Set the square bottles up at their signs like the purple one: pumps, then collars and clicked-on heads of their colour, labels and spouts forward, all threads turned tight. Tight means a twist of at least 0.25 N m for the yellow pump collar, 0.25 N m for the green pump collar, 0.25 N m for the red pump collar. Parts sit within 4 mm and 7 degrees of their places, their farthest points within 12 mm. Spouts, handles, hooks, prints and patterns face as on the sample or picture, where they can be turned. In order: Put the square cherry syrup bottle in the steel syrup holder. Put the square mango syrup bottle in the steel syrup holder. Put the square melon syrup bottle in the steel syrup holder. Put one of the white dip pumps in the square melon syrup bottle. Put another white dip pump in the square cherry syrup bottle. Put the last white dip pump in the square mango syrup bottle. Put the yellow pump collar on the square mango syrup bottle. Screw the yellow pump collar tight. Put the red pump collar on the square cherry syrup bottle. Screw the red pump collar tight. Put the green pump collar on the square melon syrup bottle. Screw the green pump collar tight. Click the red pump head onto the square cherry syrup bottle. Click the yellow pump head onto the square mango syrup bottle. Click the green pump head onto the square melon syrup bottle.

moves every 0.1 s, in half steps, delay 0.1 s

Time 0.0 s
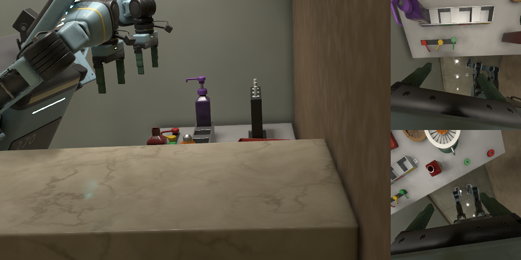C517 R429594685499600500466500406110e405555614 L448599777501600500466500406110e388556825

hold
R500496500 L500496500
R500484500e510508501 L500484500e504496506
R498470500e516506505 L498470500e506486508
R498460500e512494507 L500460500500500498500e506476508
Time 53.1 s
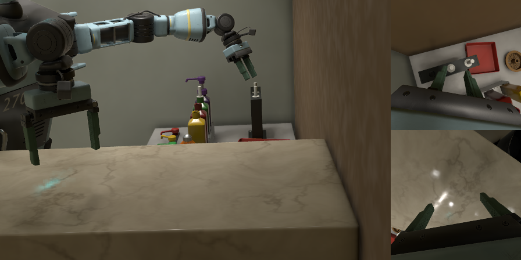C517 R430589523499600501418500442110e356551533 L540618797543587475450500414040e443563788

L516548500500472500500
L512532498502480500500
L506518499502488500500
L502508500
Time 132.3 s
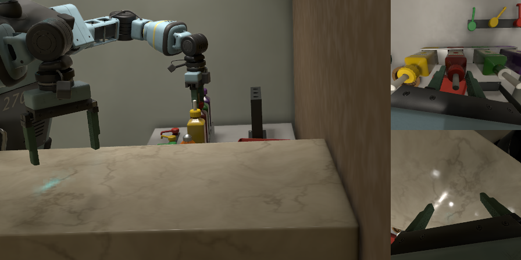C517 R430589523499600501418500442110e356551533 L490632762500600501531499595047e425562801

L500500500500410500500
L500500500500408500500
L500500500500408502500
L500500500500410502500
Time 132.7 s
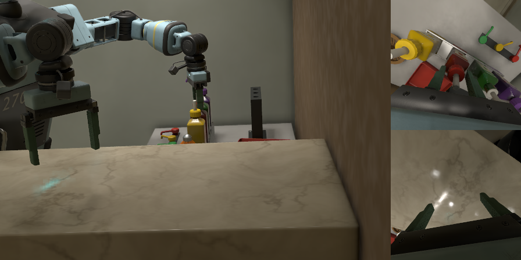C517 R430589523499600501418500442110e356551533 L490632761500600500469500595047e425562801

L500500500502410500500
L500500502502414500485
L500500500500448500500
L500500500500482500500
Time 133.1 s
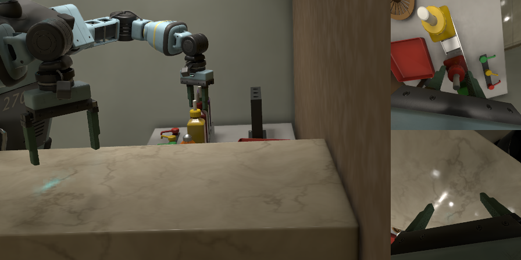C517 R430589523499600501418500442110e356551533 L490632762500600501417499555046e426562801

hold
hold
L500500500500500500495
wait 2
L500500500500548500500
L500500500500596500500
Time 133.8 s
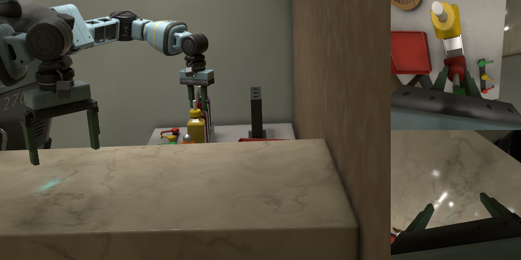C517 R430589523499600501418500442110e356551533 L490632762500600500412499548035e426562801

L500500500500612500500
L500500500498612500500
L500500500498612500500
L502500500500606500500
